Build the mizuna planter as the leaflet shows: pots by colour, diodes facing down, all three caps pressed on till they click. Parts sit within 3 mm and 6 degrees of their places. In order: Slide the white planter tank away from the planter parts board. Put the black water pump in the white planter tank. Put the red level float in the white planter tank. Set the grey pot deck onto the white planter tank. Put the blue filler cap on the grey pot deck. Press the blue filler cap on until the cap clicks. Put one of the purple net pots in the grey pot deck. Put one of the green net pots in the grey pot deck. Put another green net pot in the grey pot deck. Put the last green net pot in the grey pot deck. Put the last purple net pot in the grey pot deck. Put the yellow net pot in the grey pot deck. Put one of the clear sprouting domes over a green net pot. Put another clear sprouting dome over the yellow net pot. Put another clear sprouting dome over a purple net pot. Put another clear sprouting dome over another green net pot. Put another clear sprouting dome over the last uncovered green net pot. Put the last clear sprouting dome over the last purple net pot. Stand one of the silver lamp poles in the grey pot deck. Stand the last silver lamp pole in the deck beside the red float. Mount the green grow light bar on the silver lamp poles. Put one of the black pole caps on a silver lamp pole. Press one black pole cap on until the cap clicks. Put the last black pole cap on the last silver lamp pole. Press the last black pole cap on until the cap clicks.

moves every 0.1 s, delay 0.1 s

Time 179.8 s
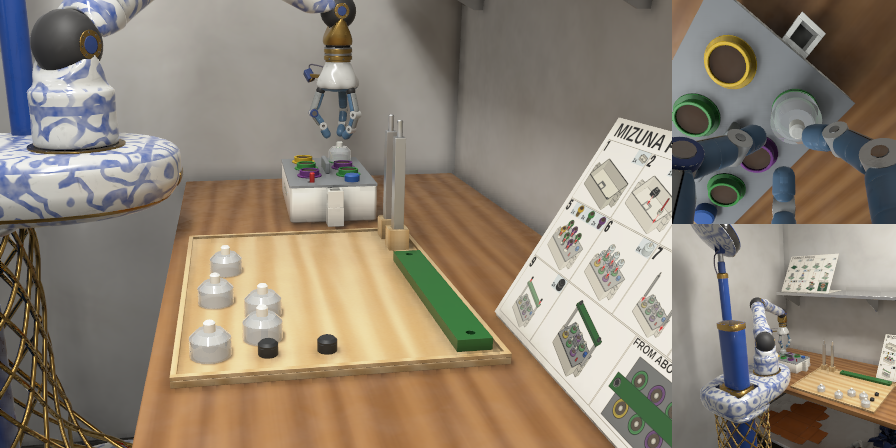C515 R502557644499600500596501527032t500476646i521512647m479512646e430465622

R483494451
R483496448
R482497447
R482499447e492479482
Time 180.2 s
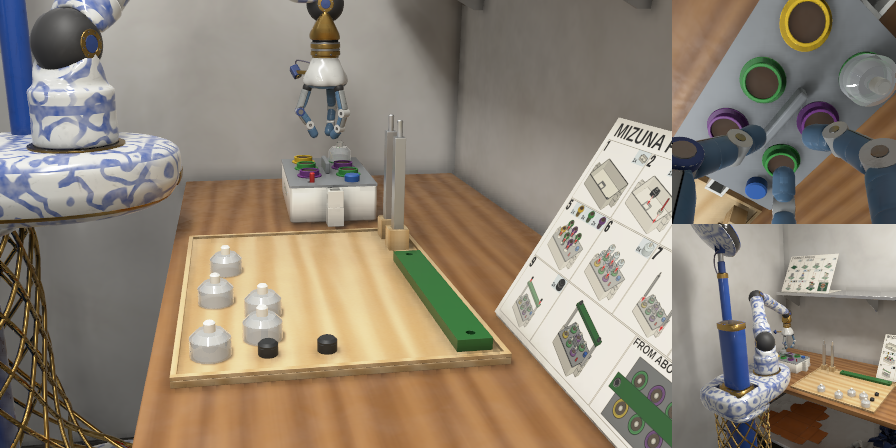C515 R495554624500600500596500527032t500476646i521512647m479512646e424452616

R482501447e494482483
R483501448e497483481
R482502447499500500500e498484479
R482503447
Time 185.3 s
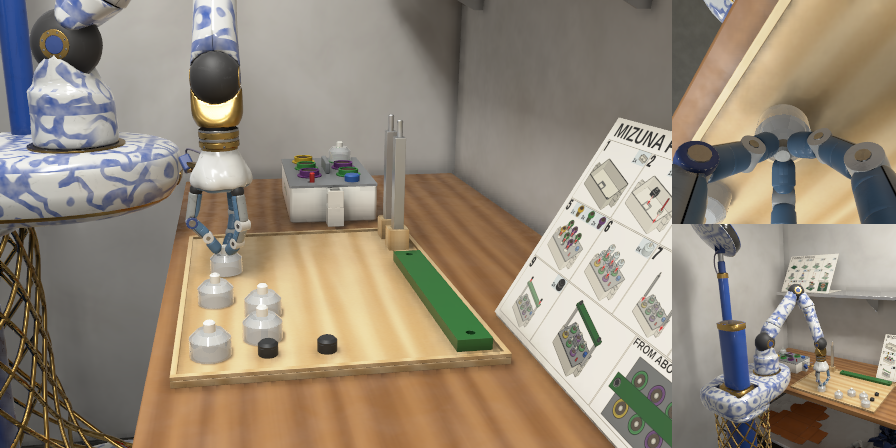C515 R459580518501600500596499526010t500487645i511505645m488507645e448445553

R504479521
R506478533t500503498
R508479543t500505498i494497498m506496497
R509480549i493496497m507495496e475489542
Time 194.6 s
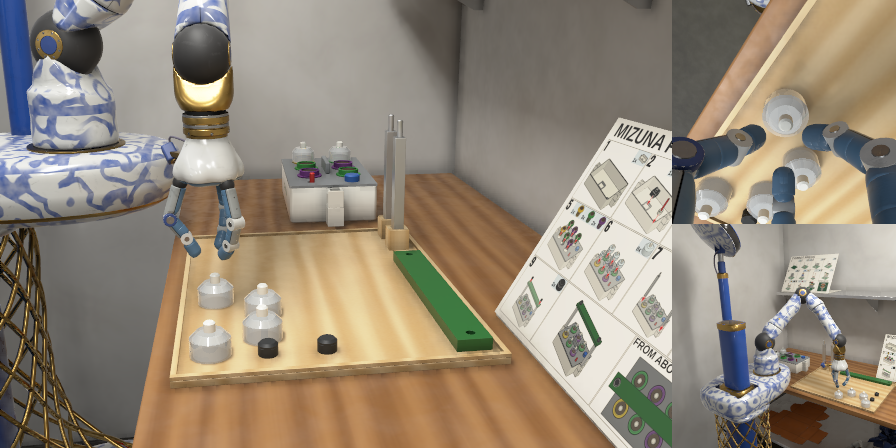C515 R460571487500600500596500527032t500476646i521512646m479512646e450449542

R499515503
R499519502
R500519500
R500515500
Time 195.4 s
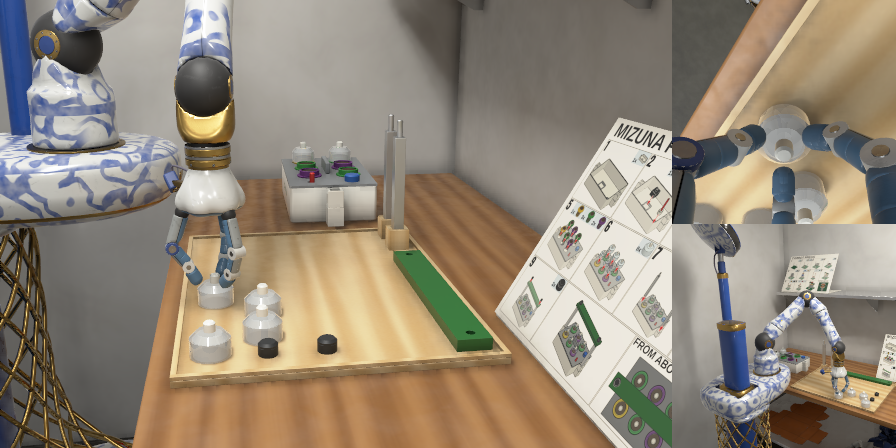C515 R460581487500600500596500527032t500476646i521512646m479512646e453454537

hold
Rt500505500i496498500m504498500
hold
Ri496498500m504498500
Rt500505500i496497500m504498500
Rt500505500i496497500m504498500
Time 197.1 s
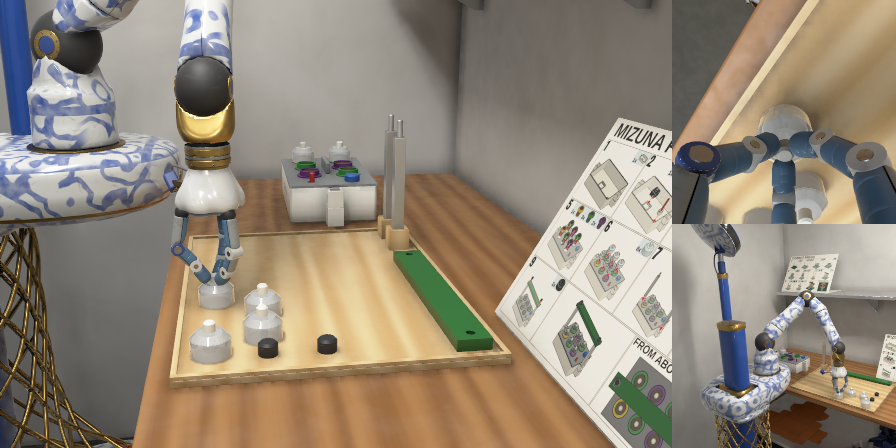C515 R460581487500600499596500527010t500488645i511507645m488507645e453454537

R501486504
R504481514e495487520
R508480525500499500500e494485528
R512480537500498500500e491483535
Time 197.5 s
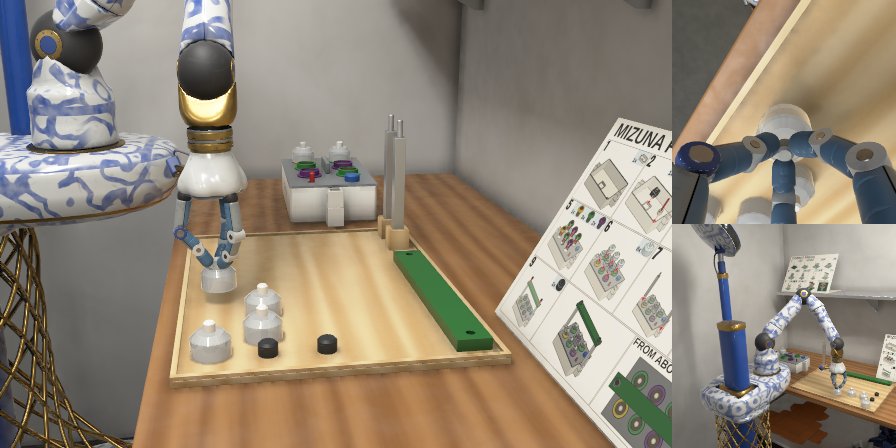C515 R461575491501600499596500527010t500488645i512506645m488507645e451450541

R514481545500498500500t500504498i494497497m506496496e489482539
R515483549500498500500t500505498i493496497m507495496e487484539
R515485549501497501500t500506497i493496496e486487538
R515486549501497501500
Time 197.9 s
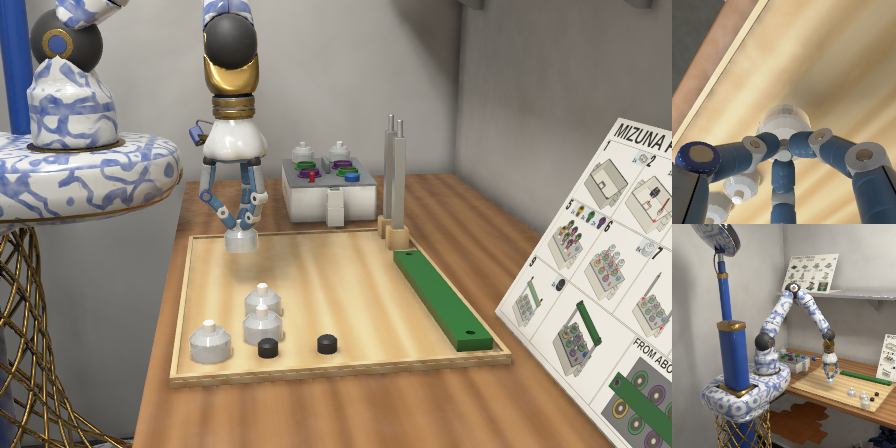C515 R467567511501600499595500530010t500488645i511506645m488506645e446443557

R516486550
R516487551501497500500m508496496
R516487550501497501500
R516488550501497501500e485496530
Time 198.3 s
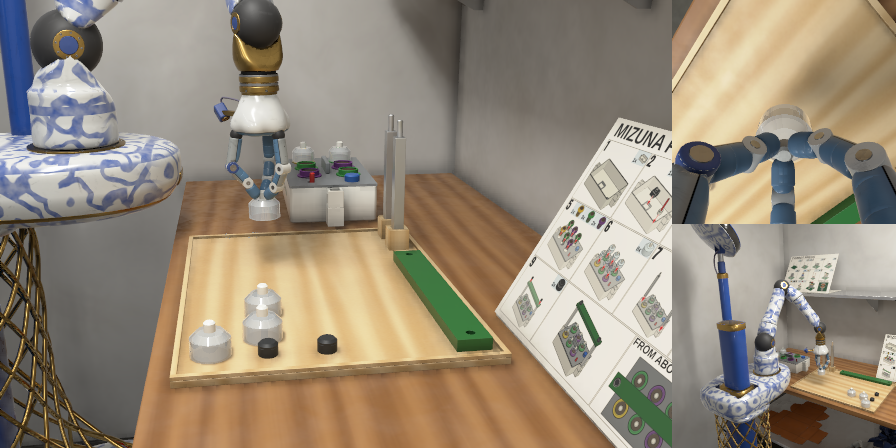C515 R474561532500600499594500534009t500488645i511506645m488506645e439438572

R516489550501497500500
R516490551501496500500
R516490550
R516490550500497500500
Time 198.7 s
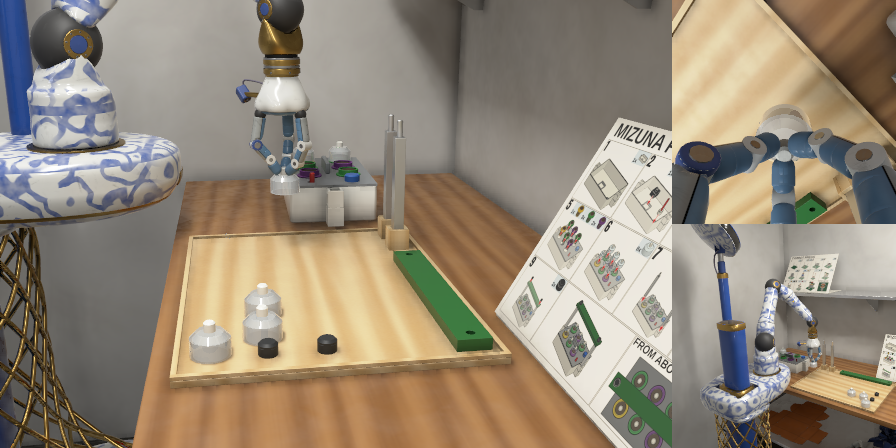C515 R481556554500600499592501538009t500488645i511506645m488506645e432437584

R515490551501496500500e490504523
R516491551501496501500
R516492551501497501500i494496497m507495496
R516492551501497500500
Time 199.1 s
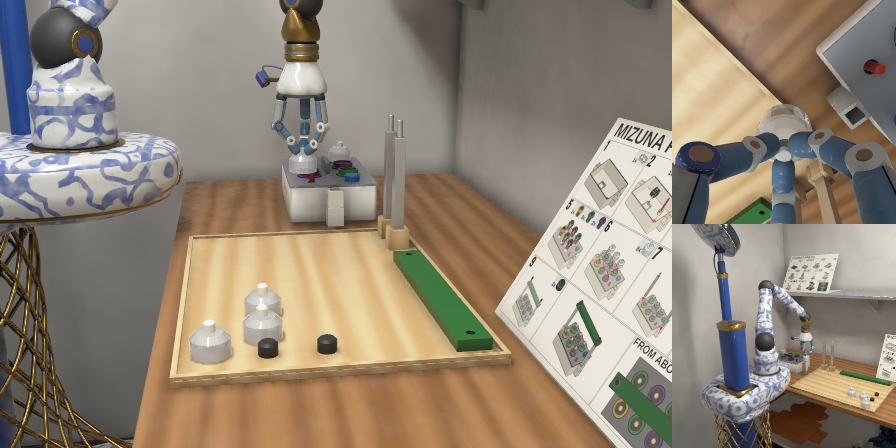C515 R488552575499600499590502543009t500488645i511506645m488506645e428438594

R516492551501497500500
R516493550501497500500
R516494551501497500500e500514520
R516495551e501516521
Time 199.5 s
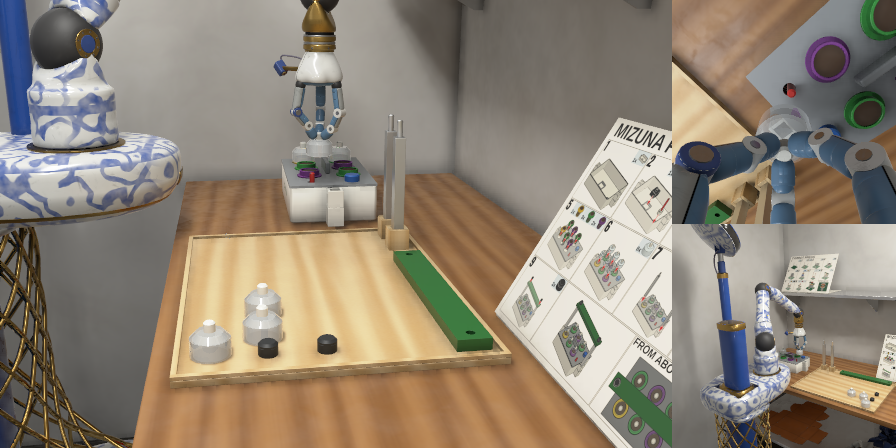C515 R494549597498600499589502546009t500488645i511506645m488506645e427442602

R516497551501498500500e504518520
R516498550501497500500
R516500549
R513503541501499499500
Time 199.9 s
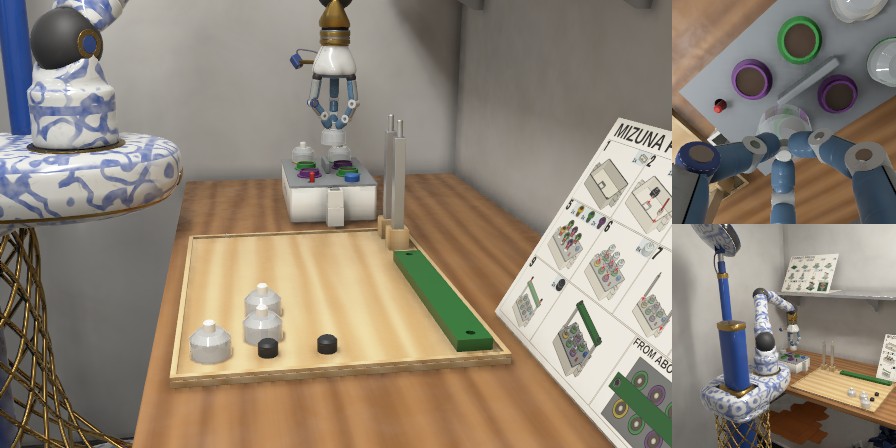C515 R501548619498600499587503550009t500488645i511506645m488506645e428450611

R510506532501499499500
R507508520
R505510512
R502507505
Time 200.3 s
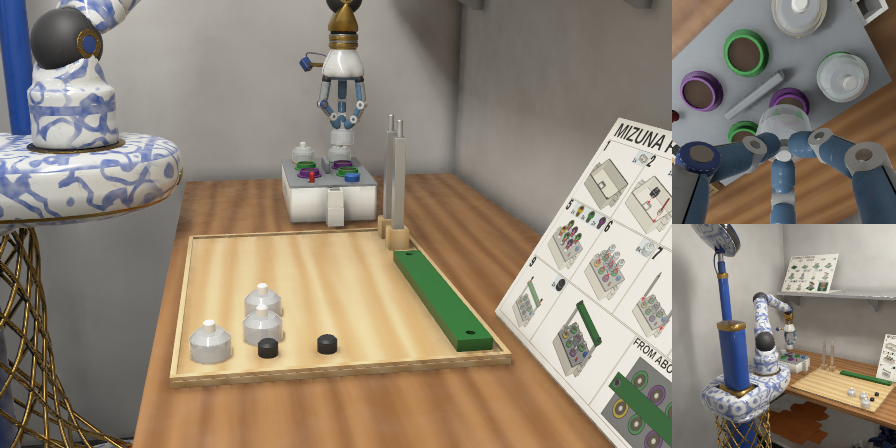C515 R505551631498600499586502550009t500488645i511506645m488506645e432458616

hold
hold
hold
R501505499
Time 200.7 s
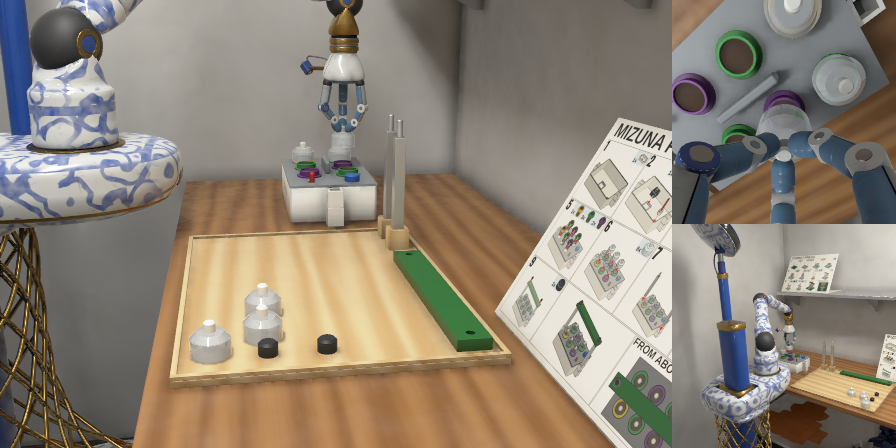C515 R505552632498600500586502550009t500488645i511506645m488506645e432459616

R501510499m507494496
R500514499
R500516500
R500515500
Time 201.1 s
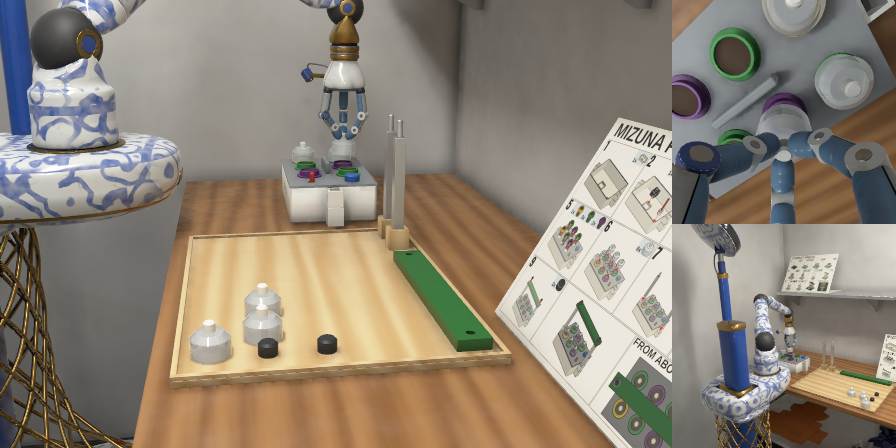C515 R505557632498600500586502550009t500488645i511506645m488506645e433460617

R500512500e502507504
R499510499e501506504
R500508500
R500505500
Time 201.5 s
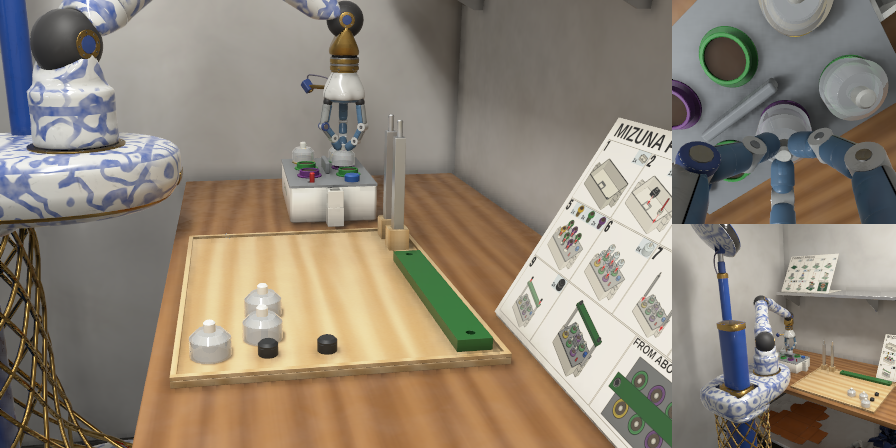C515 R505562632498600500586502550009t500488645i511506645m488506645e434463618

R500504500
hold
hold
R500501500t500503499i497498499m503497498
R500499500t500501500i499500500m501500500
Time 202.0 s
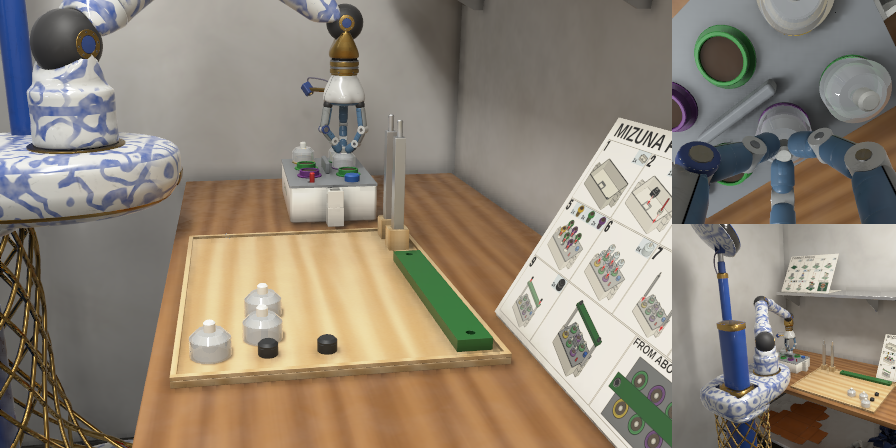C515 R505563632499600500586501550010t500488645i511506645m488506645e435464618

Rt500499500i501500500m499501500
R500499499t500498500i501501500m499501500
R500498499t500498500i502501500m498501500
R500497500t500497500i503502500m498501500
R500496500t500492500i507504500m494504500
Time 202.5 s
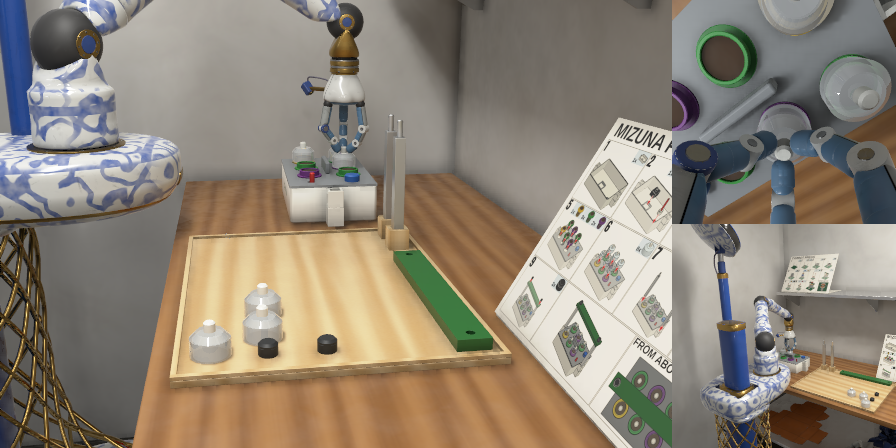C515 R505563632498600500586501550014t500485646i513507645m486507645e435464618

R500496500t500492501i507504501m494504501
R500497500
Rt500497501i503502501m497502501
hold
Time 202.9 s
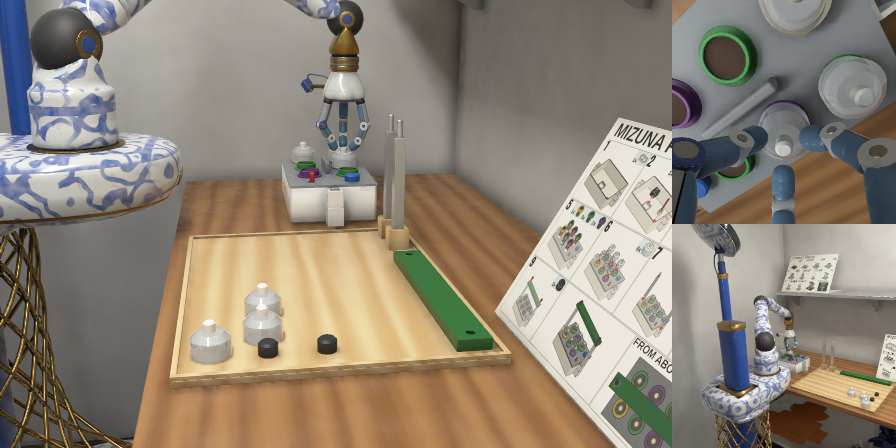C515 R505562632498600500586501550029t500477646i520511646m480511646e434463618

Rt500499500m499501500
R500498499t500499500i501501500
R499492496
R498485490
R496484476
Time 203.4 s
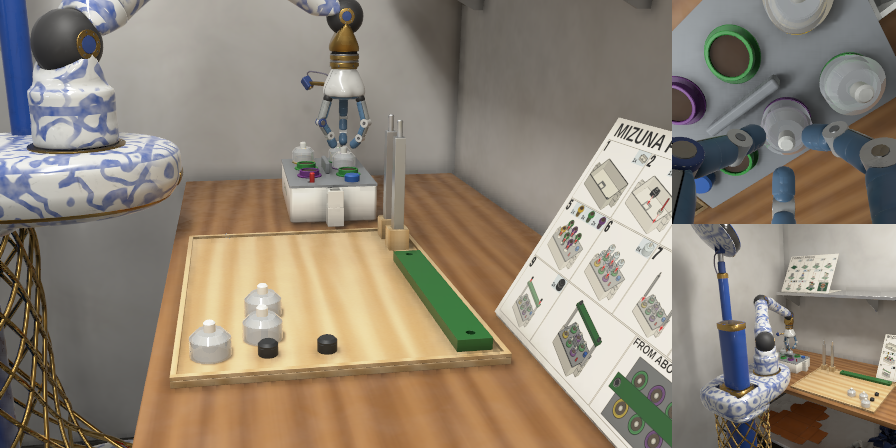C515 R505559631499600500586501550032t500476647i521512646m479512646e434462618

R494487462
R491491451e495479483
R490494446e496480482
R490496444e499482480
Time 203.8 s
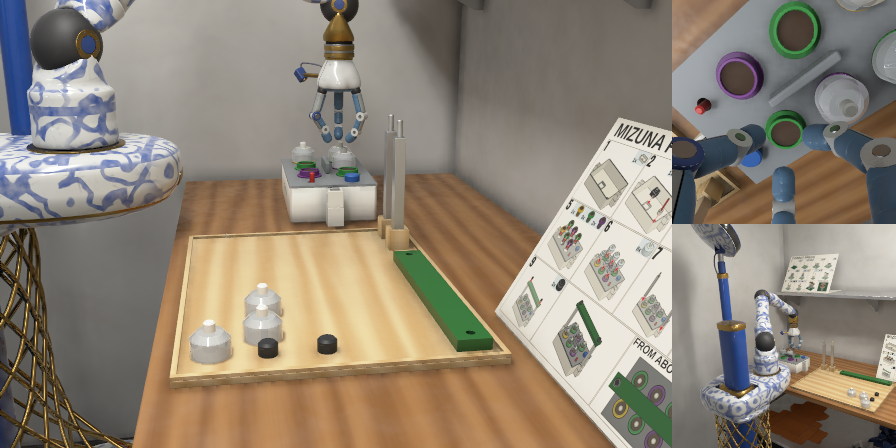C515 R502554614499600500586501550032t500476647i521512646m479512646e432453611

R490498444e501483479
R490499444e502485479
R490499444e504488478
R490500444e505490478
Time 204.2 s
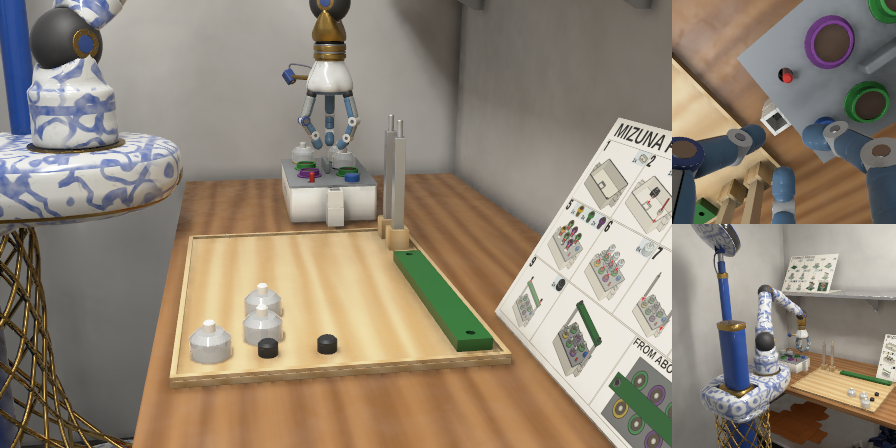C515 R498554590499600501586501550032t500476647i521512646m479512646e432446602

R490501444e506491478
R490502444499500500500e507493478
R490502444e508494477
R489503444e510496476
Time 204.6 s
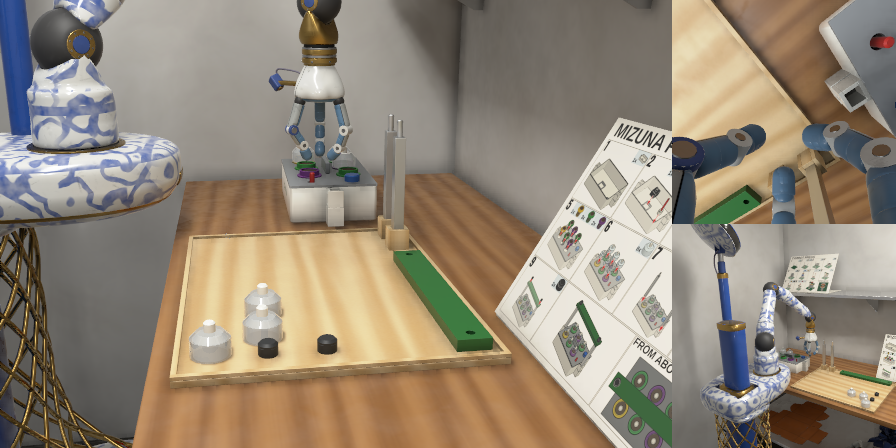C515 R494554569499600500586501551032t500476647i521512646m479512646e434442592

R490503444e511498476
R490503444e512500476
R490504444e513501475
R490505445499500499500e514503473
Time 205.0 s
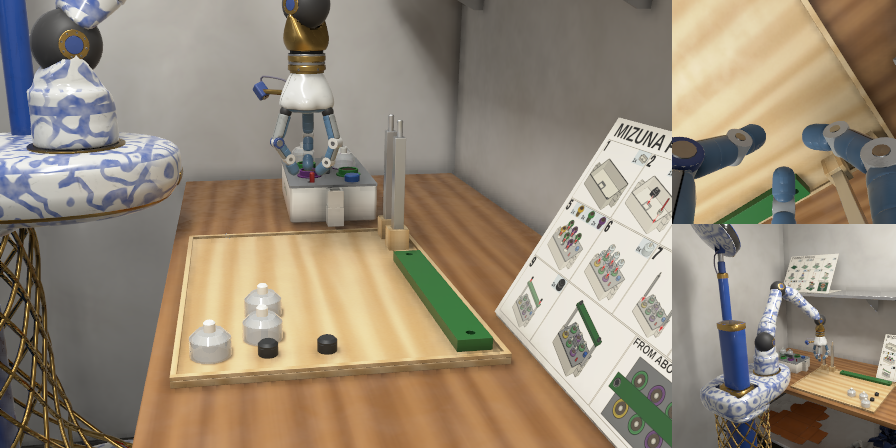C515 R489555542499600501586501551032t500476647i521512646m479512646e439441581

R490505445e514505472
R490506444e515507471
R490507444e515509469
R490507445e514511467
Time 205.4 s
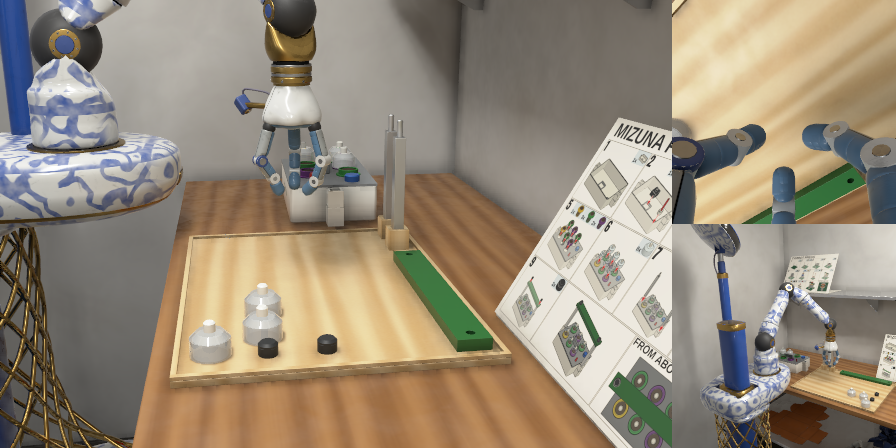C515 R485558518500600501586500551032t500476647i521512646m479512646e445443568

R490508445e513512466
R490510445e513514465
R490512447e512516464
R491513451e510518466
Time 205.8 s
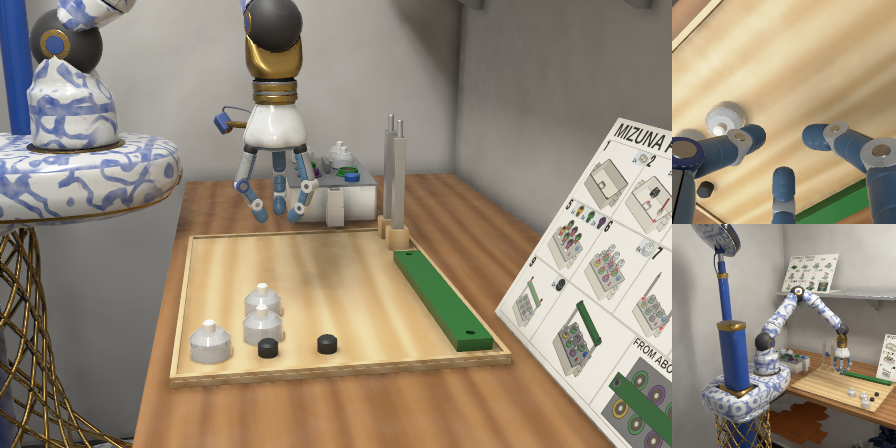C515 R481562497500600501586500551032t500476647i521512646m479512646e451448553

R492515457e508518469
R494516469e507516476
R496515481
R498509492
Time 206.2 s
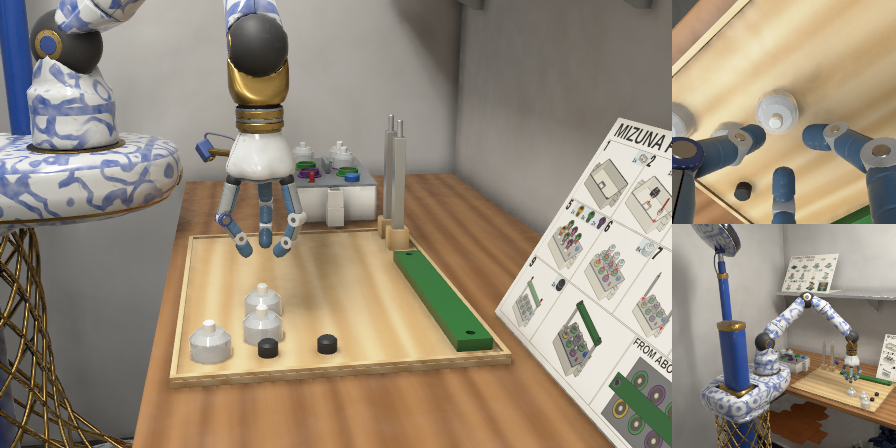C515 R478569478500600501586500551032t500476647i521512646m479512646e455456540

R500503498
hold
hold
R500507501499500499500
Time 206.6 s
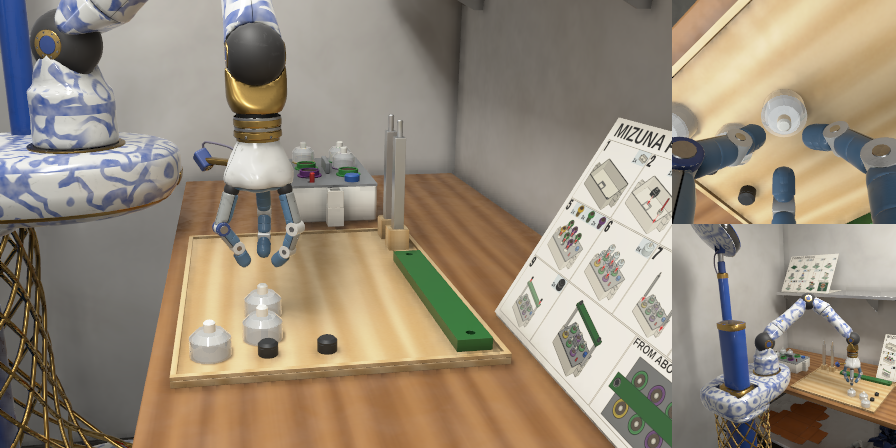C515 R478571477500600500586500551032t500476647i521512646m479512646e456458538

R499515501
R498520501
R499519500
R500515500499500500500
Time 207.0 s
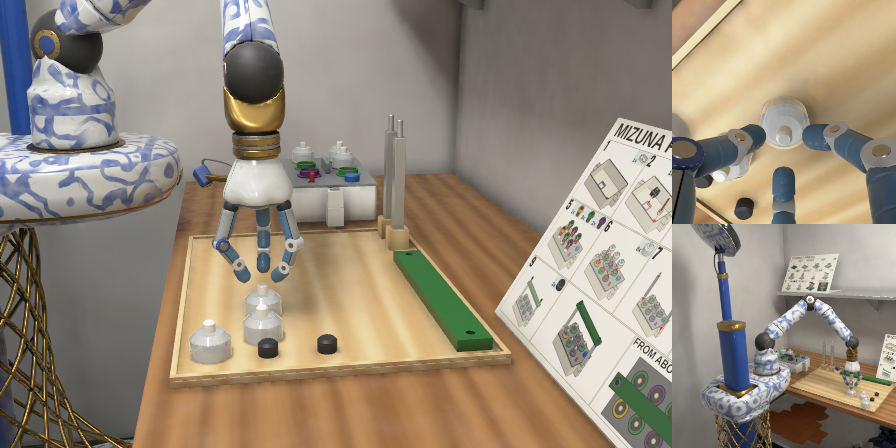C515 R477577477501600500586500551032t500476647i521512646m479512646e457460536

R500511500
hold
R500501500
hold
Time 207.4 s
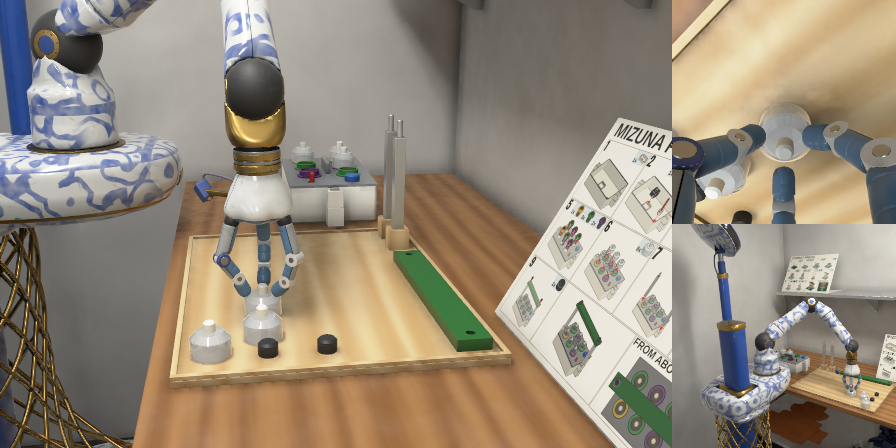C515 R477581477501600499586500551032t500476647i521512646m479512646e458462535

hold
R500500500t500505500i496498500m504498500
hold
Rt500505500
Rt500505500i496498500m504498500
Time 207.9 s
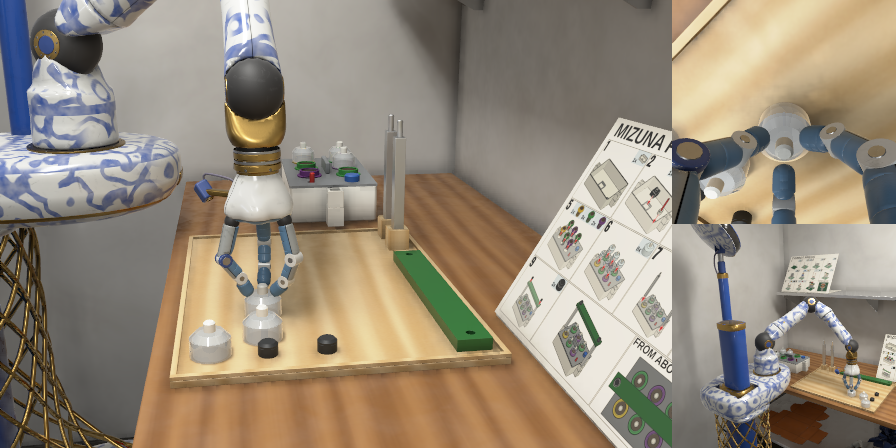C515 R477581477501600499586500551025t500480647i518510646m482510646e458462535

Rt500505500i496498500m504498500
Rt500505500i496498500m504498500
Rt500505500i496498500m504498500
Rt500501500i501500500m504498500
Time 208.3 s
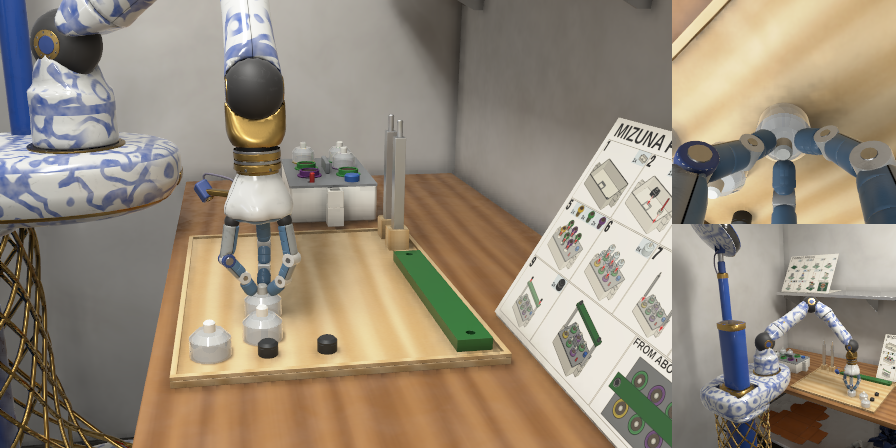C515 R477581477501600499586500551016t500485647i515509647m486508646e458462535

Rt500499500i501500500m504497500
Rt500503498i496497498m503498498
Rt500507497i492495496m506496496
Rt500507498i492496497m505497497
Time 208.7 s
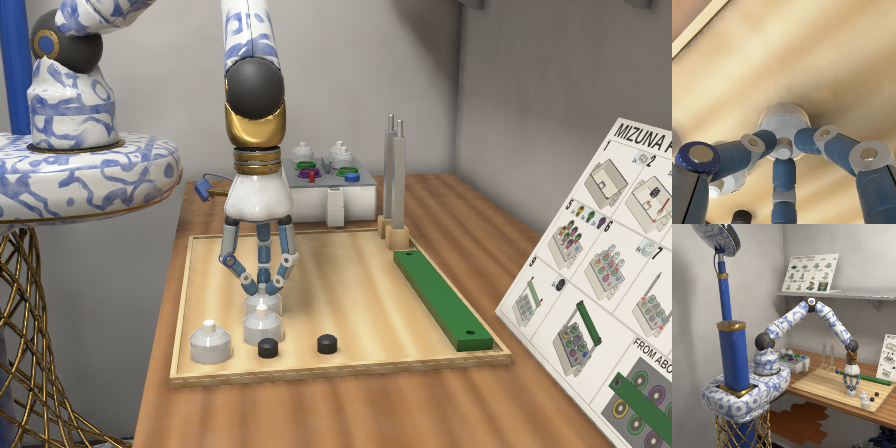C515 R477581477501600499586500551014t500486647i515508647m488507647e458462535

Rt500504499i496498499m503498498
Rt500504498i496498498m504496497
Rt500504498i495497498m505495497
Rt500505497i494496496m506495496
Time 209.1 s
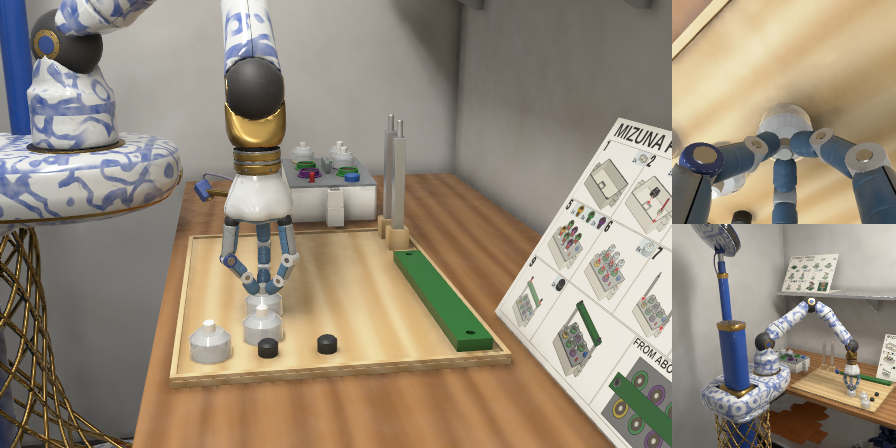C515 R477581477501600499586500551010t500488646i512507646m489507646e458462535

Ri494496497
R500496501
R500489502t500506497
R500483508m507495496
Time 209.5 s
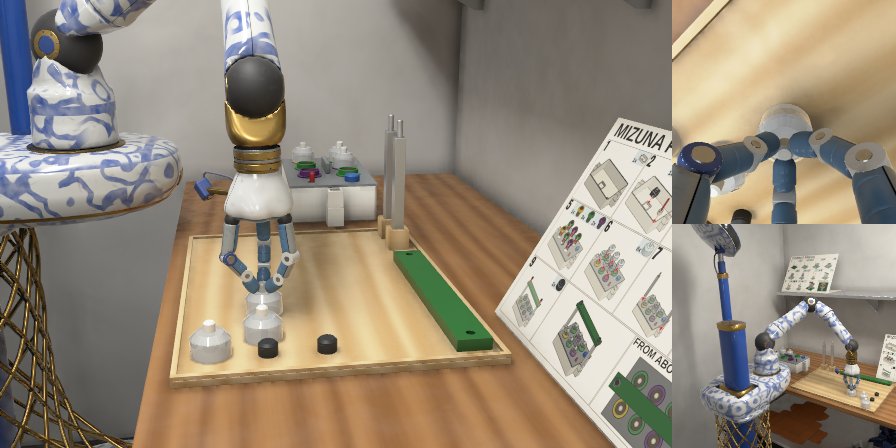C515 R477580478501600499586500551010t500488646i511507645m489507646e458462535

R501480519
R502480533i493496496e493480528
R503481544t500507497m507494496e491479535
R503482549t500508496i491495495m508494495e489478538
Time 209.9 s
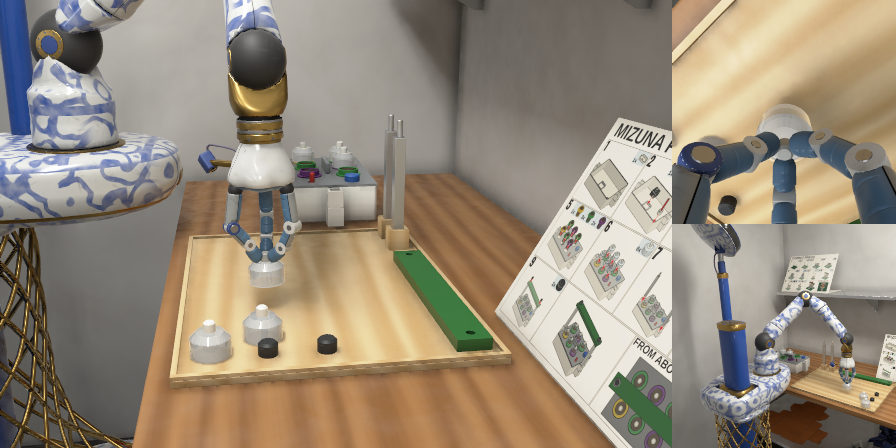C515 R478572488501600498586500551010t500488646i511507645m489507645e455455543

R503483552e486480537
R503484552e484482536
R503486552501500501500e483484535
R503487553e482486533
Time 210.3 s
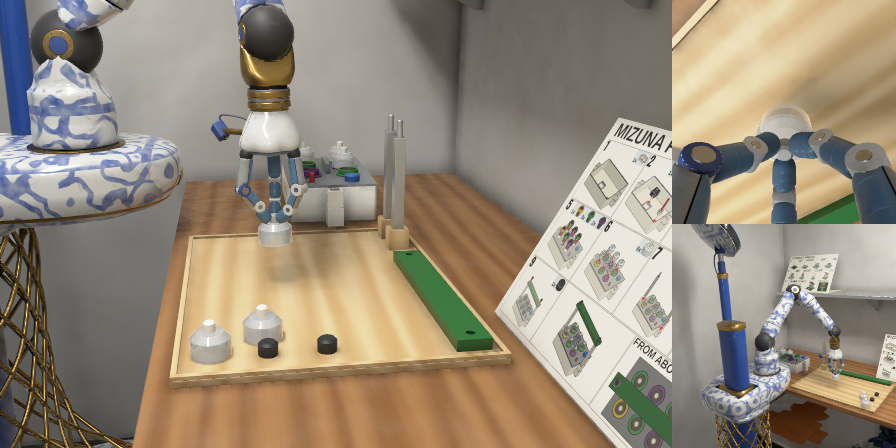C515 R479564510501600498586500551009t500488646i511507645m489507645e449445559

R503487553e481487532
R503488553e480489530
R503489553e479490528
R503489553501500501500e478492526
